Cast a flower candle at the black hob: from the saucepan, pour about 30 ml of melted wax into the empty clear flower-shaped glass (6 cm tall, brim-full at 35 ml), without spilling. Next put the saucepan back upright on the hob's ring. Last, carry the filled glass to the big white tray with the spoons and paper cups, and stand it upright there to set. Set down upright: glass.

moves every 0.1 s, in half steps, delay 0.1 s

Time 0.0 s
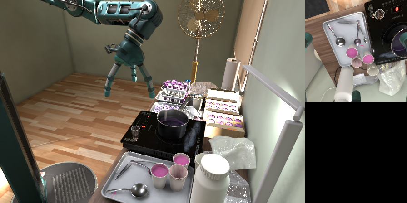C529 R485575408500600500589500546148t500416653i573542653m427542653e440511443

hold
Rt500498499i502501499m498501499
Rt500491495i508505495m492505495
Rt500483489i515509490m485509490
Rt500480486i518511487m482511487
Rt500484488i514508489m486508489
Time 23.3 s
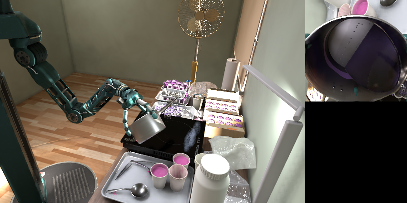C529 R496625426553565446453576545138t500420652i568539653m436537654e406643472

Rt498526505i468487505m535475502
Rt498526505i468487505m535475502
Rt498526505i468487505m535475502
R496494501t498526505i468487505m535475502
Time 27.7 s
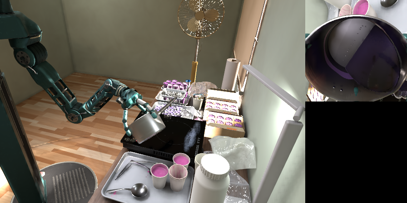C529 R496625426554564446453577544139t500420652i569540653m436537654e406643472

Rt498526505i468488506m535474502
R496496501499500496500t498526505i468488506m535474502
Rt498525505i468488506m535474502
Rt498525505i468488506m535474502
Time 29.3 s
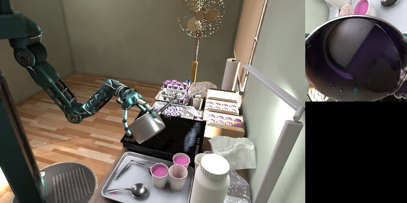C529 R496625427555563445454577544139t500420652i569540653m436537654e405644472

Rt498525505i468488506m535474502
Rt498525505i468488506m535474502
Rt498525505i468488506m535474502
Rt498525505i468488506m535474502
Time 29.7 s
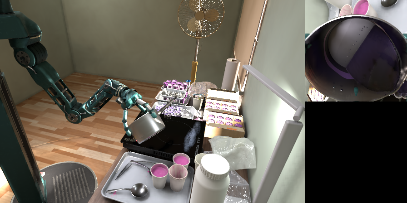C529 R496625427555563445454577544139t500420652i569540653m436537654e405644472

R498494501497500499500t498525505i468488506m535474502
Rt498525505i468488506m535474502
Rt498525505i469488506m535474502
Rt497525505i469488506m535474502
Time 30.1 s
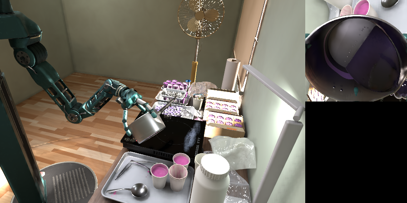C529 R496625427555563445454578543139t500420652i569540653m436537654e405644472

Rt497525505i468489506m535474502
Rt497525505i468489506m535474502
Rt497525505i468489506m535474502
Rt497525505i468489506m535474502
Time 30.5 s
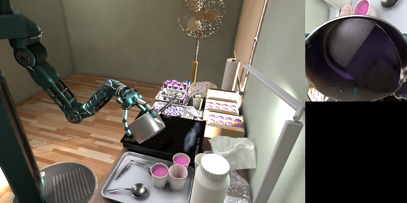C529 R496625427555563445454578543139t500420652i569540653m436537654e405644472

Rt497525505i468489506m535474502
Rt497525505i469489506m535474502
Rt497525505i469489506m535474502
Rt497525505i468489506m535474502
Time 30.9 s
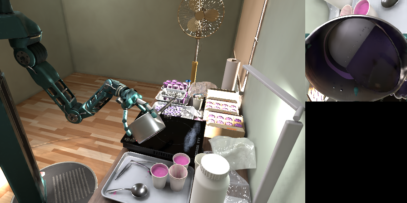C529 R496625427555563445454578543139t500420652i569540653m436537654e405644472

Rt497525505i468489506m535474502
Rt497525505i468489506m535474502
Rt497525505i468489506m535474502
R496496501t497525505i469489506m535474502
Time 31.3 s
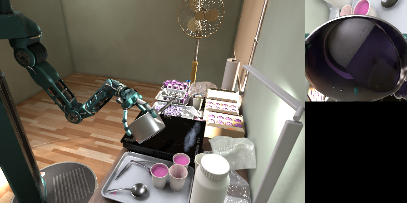C529 R496625427555563445454578543139t500420652i569540653m436537654e405644472

R496496501499500496500t497525505i469489506m536474502
Rt497525505i468489506m536474502
Rt497525505i468489506m535474502
Rt497525505i468489506m535474502
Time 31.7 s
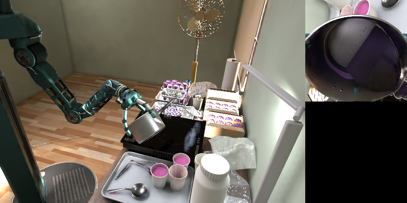C529 R495625427555562445455578543139t500420652i569540653m436537654e404644472

Rt497525505i469489506m535474502
Rt497525505i469489506m536474502
Rt497525505i468489506m536474502
Rt497525505i468489506m536474502
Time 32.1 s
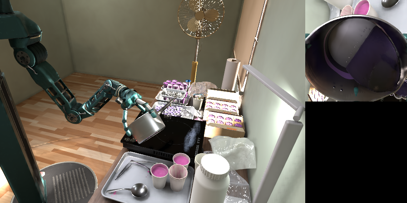C529 R495625427555562445455578543139t500420652i569540653m436537654e404644472

Rt497525505i469489506m536474502
Rt497525505i469489506m536474502
Rt497525505i469489506m536474502
Rt497525505i468489506m536474502
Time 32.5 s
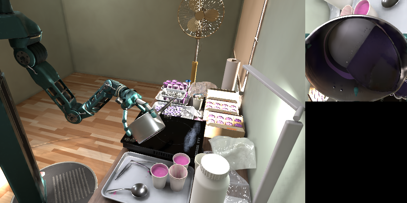C529 R495625427555562445455578543139t500420652i569540653m436537654e404644472

R500496500503500503500t497525505i468489506m536474502
R502498499506500506500t497525505i469489506m536474502
R501498497509500508500t497525505i469489506m536474502
R501498497509500508500t497525505i469489506m536474502
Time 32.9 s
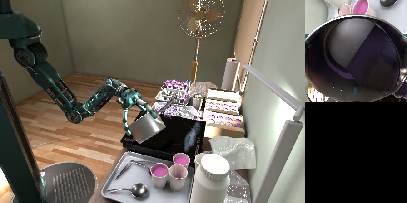C529 R496625426553565446453576545139t500420652i569540653m436537654e406643472

Rt497525505i469489506m536474502
R498494501t497525505i469489506m536474502
Rt497525505i469489506m536474502
Rt497525505i469489506m536474502
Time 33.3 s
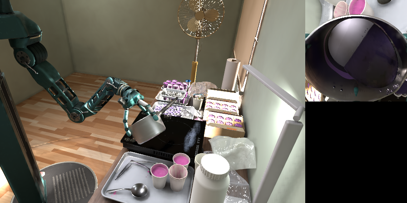C529 R496626426551570449450572548139t500420652i569540653m436537654e409642471

Rt497525505i469489506m536474502
R500492500t497525505i468489506m536474502
R504486501500500500500t497525505i468489506m536474502
R511480503503500501500t497525505i468489506m536474502
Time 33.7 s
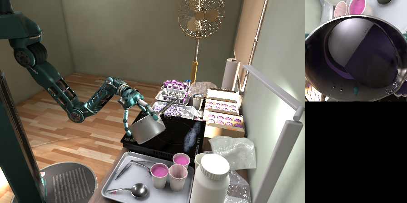C529 R496625426551570449450572548139t500420652i569540653m436537654e409641471

R520478508506500504500t497525505i469489506m536473502
R530480515509500510500t497525505i468489506m536473502
R538484521513498513500t497525505i468489506m536473502
R542488524515494514500t497525504i468489505m536473501
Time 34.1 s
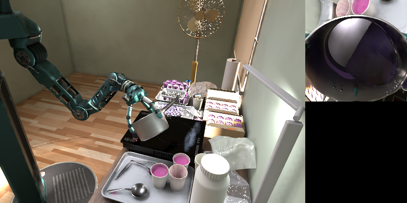C529 R501622428547574452446567552139t500420652i569540653m436537654e416636470

R543492530518492515500t497525504i468489505m536473501
R543496530518492517500t497525505i469489506m536473502
R541500531518492517500t497524505i469490506m535473502
R540502531518490517500t497524505i469490506m536473502
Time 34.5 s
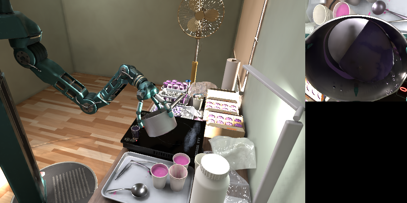C529 R510622434538585465436552556138t500420652i568539653m436537654e428626470

R537502530516490518500t497525505i469489506m535473502
R535504529517490520500t497525505i469489506m535473502
R532508528517490520500t497525505i469489506m535473502
R527510525516490518500t497525505i469489506m535473502
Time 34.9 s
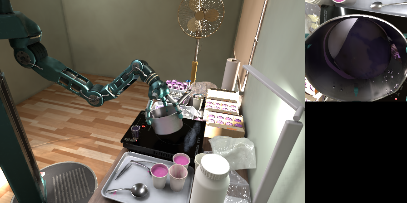C529 R519624441526594479425533557139t500420652i569540653m436537654e437614469

R524510524514490517500t497525505i469489506m535473502
R522510522513490515500t497525505i469489506m535473502
R517510522513490515500t497525505i469489506m535473502
R512512517511492513500t497525505i469489506m535473502
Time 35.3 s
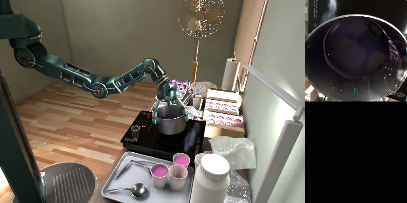C529 R525628446513599491417516554139t500420652i569540653m436537654e443602468

R511514513507494510500t497525505i469489506m535473502
R508518512507494508500t497525505i469489506m535473502
R507520510504496505500t497525505i469489506m535473502
R504520505503498501500t497525505i469489506m535473502
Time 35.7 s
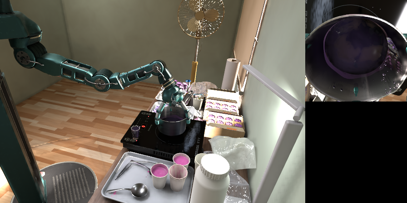C529 R527633450504600498413504550139t500420652i569540653m436537654e446594467

R501516502t497525504i469489505m535473501
R498508501t497525504i469489505m535473501
R498504501t497525505i469489506m535473502
Rt497524505i469490506m535473502
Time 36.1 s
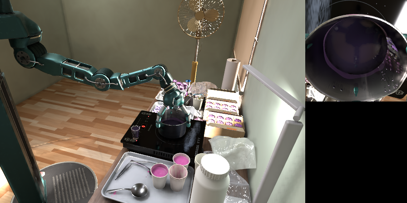C529 R528637450503600499413503549138t500420652i568539653m437537654e446594467

Rt497524505i469490506m535473502
Rt497525505i469489506m535473502
Rt497525505i469489506m535473502
R498500501500500500500t498520504i476490505m529479503
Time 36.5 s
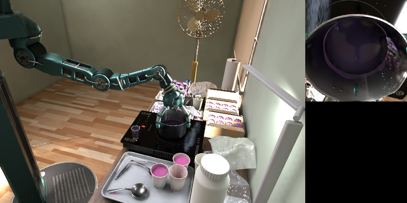C529 R528638450503600499413503549139t500420652i569540653m437537654e446594467

Rt499507502i491497503m511492503
Rt500499500i500500501m500500501
Ri500500501m500500501
Rt500499500i499500501m499500500
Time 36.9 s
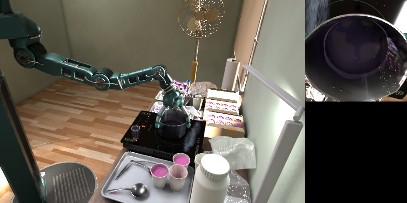C529 R527638450502600500413502549143t500418651i572541652m435538654e446593467

Rt500499501i499499502m500500501
R500500500t500496500i501501500m496502500
Rt500491497i506504496m489506496
Rt500491496i507504495m488507494
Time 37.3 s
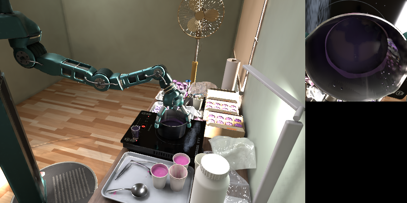C529 R527638450503600499413503549148t500415652i575543652m431540654e446594467

Rt500496498m492505496
Ri501500500m497502498
Rt500502500i498499501
hold
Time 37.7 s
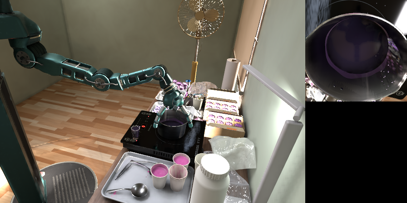C529 R527638450503600499413503549148t500408648i581547647m421546649e446594467

hold
hold
hold
hold
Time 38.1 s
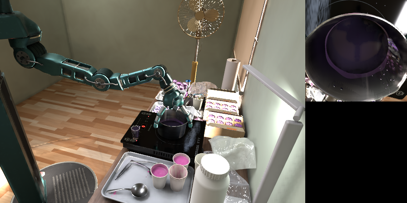C529 R527638450503600499413503549148t500409648i579545649m421546649e446594467

hold
R500502500
hold
hold
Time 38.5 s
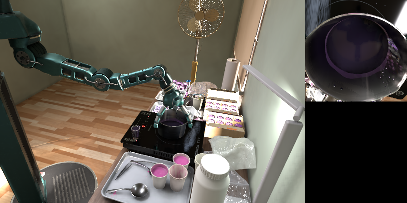C529 R527638450503600499413503549148t500409648i579545649m421546649e446594467

hold
R500490500
R500480500
R500468500
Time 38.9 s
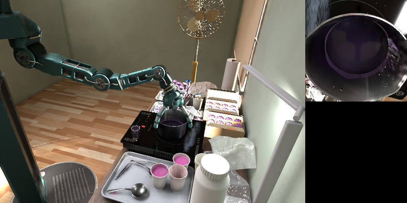C529 R527638450503600499413503549148t500409648i579545649m421546649e446593467

R497456499
R495440497
R486434496
R468438491501502502500
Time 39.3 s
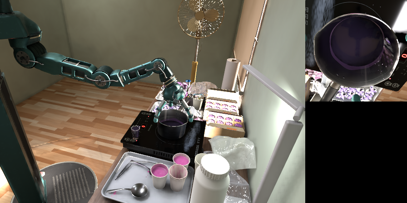C529 R527628450503600499413503549148t500409648i579545649m421546649e447590467

R451448484501506502500t500501501i498499501m504498502
R439464480501510502500t500507504i493496504m509495504
R429480477501514502500t500511504i490494504m511494504
R425492476501516504500t500510503i491495503m509495502
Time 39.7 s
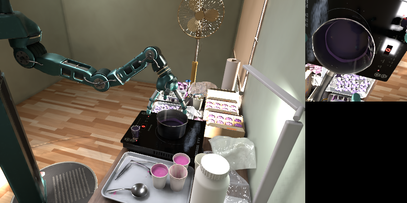C529 R518617447503600499415503553148t500412650i576544650m425544651e446595465

R425500476501516504500t500506501i492495501m509495501
R425506476501516504500t500503500i490494500m510494500
R425512476501514504500t500504500i490494500m509495500
R427518477501514504500t500509500i491495500m509495500
